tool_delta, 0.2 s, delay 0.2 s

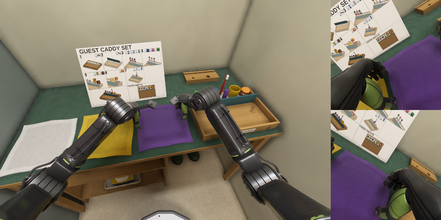R 70 518 446, -15 99 0, -20 -3 98, 56, tips 15 11 124, 21 82 125, 4 82 125, -12 83 122, -28 85 109. L -122 525 405, 13 99 3, 21 0 -98, 55, tips 15 -11 124, 21 -82 125, 4 -82 125, -12 -82 122, -28 -85 109. Base. Head 0 48. Camera 601, 0 75 67, 100 0 0

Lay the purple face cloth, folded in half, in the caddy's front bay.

R492504540499500501501t500500500i500500500m500500500r500500500l500500500 L500495540501500501501t500500500i500500500m500500500r500500500l500501500 B500500500
